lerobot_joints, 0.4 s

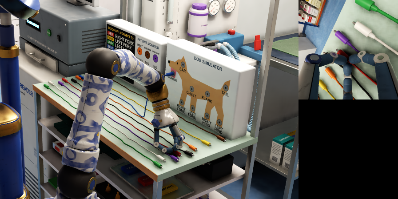R joints -25 16 -4 106 -29 71 -59, 454 31 6, 2 -51 -86, -5 86 -51, 7, tips 0 -12 130, 11 4 132, -10 4 131. Torso joints 369. Base. Camera -536 -1068 842, 57 72 -40, 80 -60 5
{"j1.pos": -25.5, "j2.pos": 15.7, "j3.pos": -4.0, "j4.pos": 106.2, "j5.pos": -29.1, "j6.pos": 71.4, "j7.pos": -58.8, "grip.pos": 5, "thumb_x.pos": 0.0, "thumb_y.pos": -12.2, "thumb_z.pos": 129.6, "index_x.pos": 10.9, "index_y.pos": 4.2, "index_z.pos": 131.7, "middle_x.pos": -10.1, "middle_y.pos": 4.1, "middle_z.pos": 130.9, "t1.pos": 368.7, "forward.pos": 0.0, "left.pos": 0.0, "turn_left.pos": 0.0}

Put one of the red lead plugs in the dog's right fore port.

{"j1.pos": -25.4, "j2.pos": 15.0, "j3.pos": -3.9, "j4.pos": 105.4, "j5.pos": -29.0, "j6.pos": 72.8, "j7.pos": -59.6, "grip.pos": 0, "thumb_x.pos": 0.0, "thumb_y.pos": -9.3, "thumb_z.pos": 129.6, "index_x.pos": 5.4, "index_y.pos": 2.9, "index_z.pos": 128.4, "middle_x.pos": -5.5, "middle_y.pos": 2.9, "middle_z.pos": 128.5, "t1.pos": 368.7, "forward.pos": 0.0, "left.pos": 0.0, "turn_left.pos": 0.0}
